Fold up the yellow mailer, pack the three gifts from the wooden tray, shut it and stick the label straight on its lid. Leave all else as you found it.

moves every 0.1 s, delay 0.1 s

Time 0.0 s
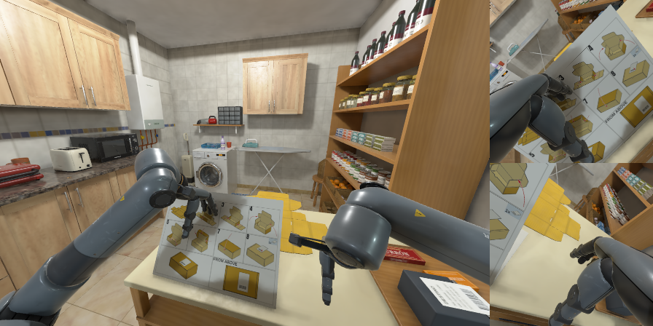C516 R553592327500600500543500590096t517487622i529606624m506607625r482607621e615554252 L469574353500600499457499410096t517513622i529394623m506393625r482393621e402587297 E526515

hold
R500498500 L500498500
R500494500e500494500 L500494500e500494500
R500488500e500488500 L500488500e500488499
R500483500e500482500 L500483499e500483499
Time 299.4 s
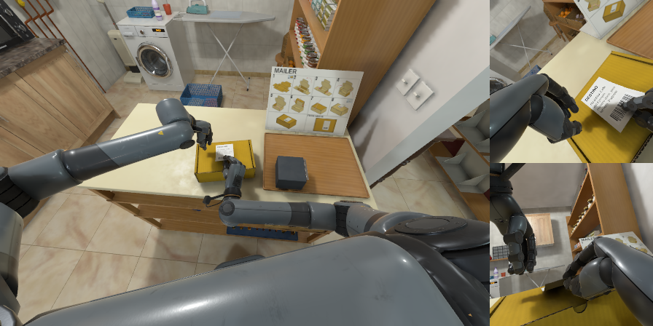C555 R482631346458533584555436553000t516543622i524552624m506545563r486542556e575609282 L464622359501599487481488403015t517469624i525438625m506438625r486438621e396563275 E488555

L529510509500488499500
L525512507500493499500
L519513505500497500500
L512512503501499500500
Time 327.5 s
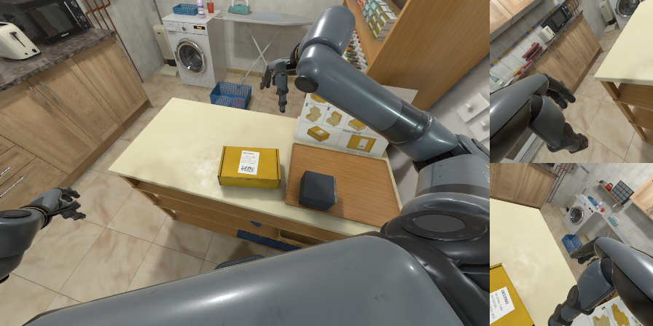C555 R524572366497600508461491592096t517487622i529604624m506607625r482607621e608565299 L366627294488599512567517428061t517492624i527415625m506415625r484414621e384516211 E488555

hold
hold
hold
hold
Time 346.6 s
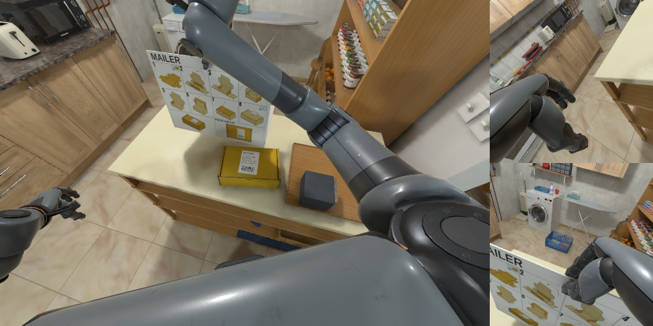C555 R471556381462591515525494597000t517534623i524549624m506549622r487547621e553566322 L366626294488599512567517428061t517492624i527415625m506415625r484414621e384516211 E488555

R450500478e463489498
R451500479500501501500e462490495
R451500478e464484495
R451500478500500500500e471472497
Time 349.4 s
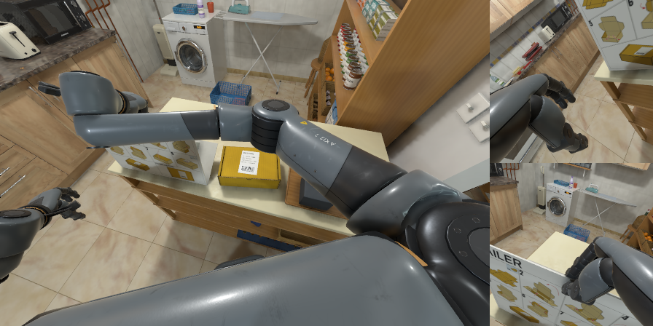C555 R413584349461591511520497598000t517534624i524548624m506549622r487547621e517556314 L366627294488599512567517428061t517492624i527415625m506415625r484414621e384516211 E488555

R506505518496500501500
R507506521496500501500
R507507522496500501500
R507508521496500500500
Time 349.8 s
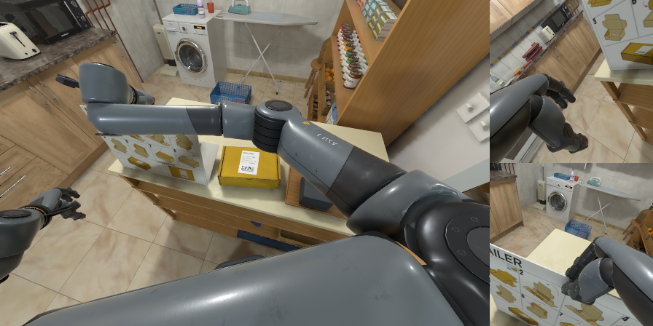C555 R414586357459591506520503598000t517534624i524548624m506549622r487547620e518557315 L366626294488599512567517428061t517492624i527415625m506415625r484414621e384516211 E488555

R507509520496500500500
R507509519496500501500
R507509517496500501500
R506509515497500500500
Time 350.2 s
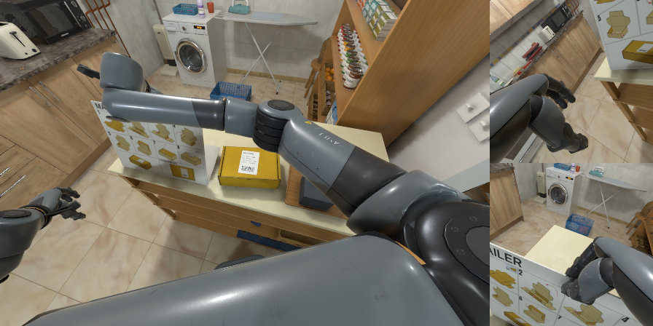C555 R417588365458591499519510598000t517534624i524549624m506549622r487546620e519557315 L366627294488599512567517428061t517492624i527415625m506415625r484414621e384516211 E488555

R505509514498500500500
R504509513498500500500
R504510513498500500500
R504509512498500500500
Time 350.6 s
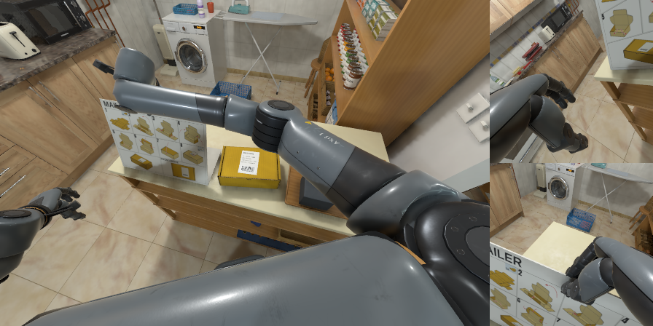C555 R419591372457590494519515597000t518534624i524550625m506548622r488546620e518557315 L366627294488599512567517428061t517492624i527415625m506415625r484414621e384516211 E488555

R503507507
hold
hold
hold
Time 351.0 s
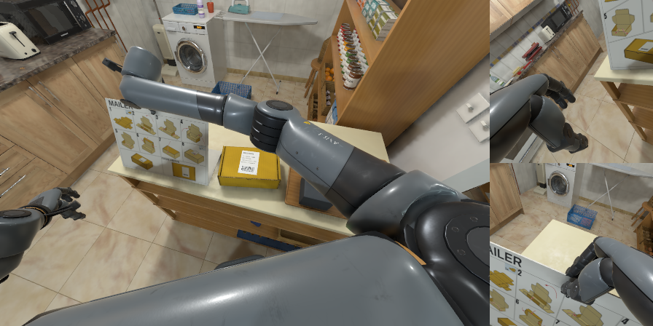C555 R420593375457590492519518597000t518534624i524550625m506548622r488546620e518556314 L366627294488599512567517428061t517492624i527415625m506415625r484414621e384516211 E488555

R500503499t500510497i500496498r500499500
Rt501500500i500501500m500499500r500500501
Rt500499500m500501500r500501500
Rt500499500i500502501m500502500r500502500
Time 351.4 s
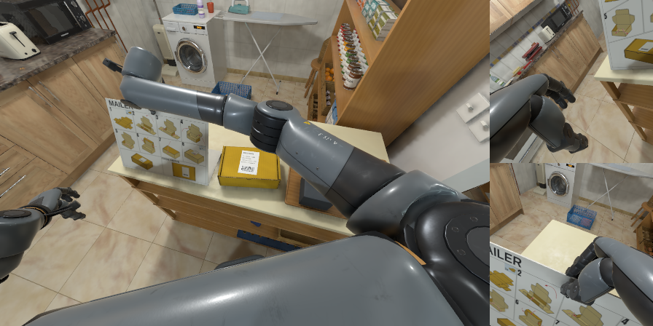C555 R420593375457590492519518597001t518532624i524550625m506548622r488546621e518556314 L366626294488599512567517428061t517492624i527415625m506415625r484414621e384516211 E488555

R500502499500500500500t500499500i500503501m500504500r500503499
Rt500498499i500505501m500504500r500504500
Rt499493499i501513500m500511501r499514501
R500500499t499489500i502518498m500515502r498517501
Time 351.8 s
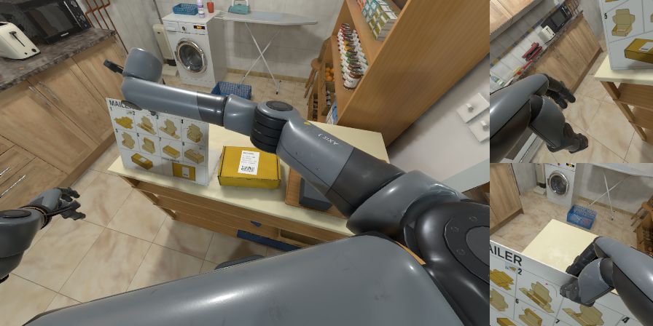C555 R420594375457590492519518597007t518530623i524553626m506553622r487550620e518557314 L366626294488599512567517428061t517492624i527415625m506415625r484414621e384516211 E488555

Rt499485500i503527494m500518502r498519501
Rt499484500i503528495m500519501r498518500
Rt500483500i502519500m500520501r498520500
R500500500t500482500i501512503m500520501r499516501
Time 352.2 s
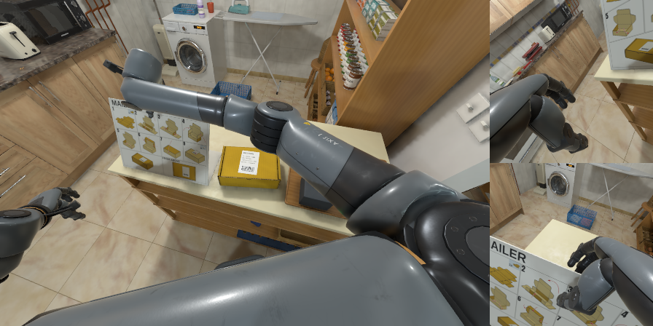C555 R420594375457590492519518597051t517512624i527585621m506575624r485574621e518557314 L366626294488599512567517428061t517492624i527415625m506415625r484414621e384516211 E488555

Rt500485500i501508503m500517500r498517500
Rt500492500m500510500r499512500
Rt500499500
Rt500502500
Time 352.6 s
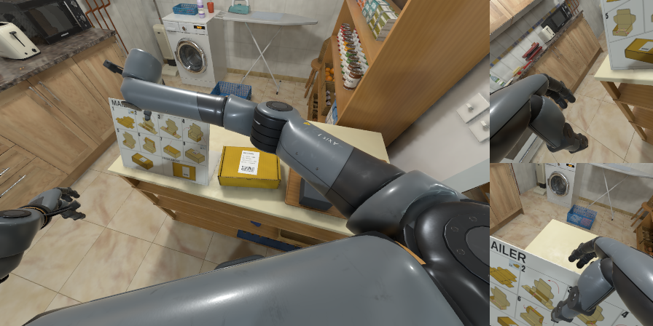C555 R420594375457590492519518597083t517496624i528595625m506595625r483594621e518557314 L366626294488599512567517428061t517492624i527415625m506415625r484414621e384516211 E488555

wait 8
R500501501
hold
R501501501
R501500501
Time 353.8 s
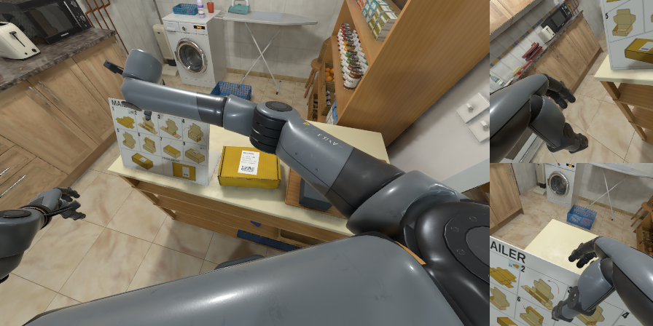C555 R420594375457590492519518597081t517498624i528596625m506595625r483595621e517557314 L366626294488599512567517428061t517492624i527415625m506415625r484414621e384516211 E488555

R501496500501500500500
R500489500503500499500e501493502
R500483500504500499500e502490503
R501478500505500499500
